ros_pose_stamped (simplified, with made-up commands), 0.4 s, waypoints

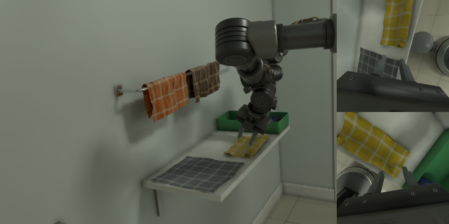R 572 -126 912, 27 1 -96, 75 -63 21, 51. L 536 114 919, 46 -28 -84, -88 -1 -48, 36. Base. Camera 41 1253 1339, 57 -79 -23, -82 -56 -12
right_pose: {position: {x: 0.5719, y: -0.1261, z: 0.9117}, orientation: {x: 0.895, y: 0.424, z: 0.128, w: 0.055}}
right_gripper: {position: 0.0510}
left_pose: {position: {x: 0.5356, y: 0.1136, z: 0.9185}, orientation: {x: -0.658, y: 0.699, z: -0.271, w: 0.075}}
left_gripper: {position: 0.0365}
base: {forward: 0.0000, left: 0.0000, turn_left: 0.000}

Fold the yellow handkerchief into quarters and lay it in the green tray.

right_pose: {position: {x: 0.5845, y: -0.1069, z: 0.9094}, orientation: {x: 0.948, y: 0.301, z: 0.101, w: 0.035}}
right_gripper: {position: 0.0571}
left_pose: {position: {x: 0.5377, y: 0.1264, z: 0.9316}, orientation: {x: -0.661, y: 0.703, z: -0.262, w: 0.030}}
left_gripper: {position: 0.0364}
base: {forward: 0.0004, left: 0.0000, turn_left: 0.000}
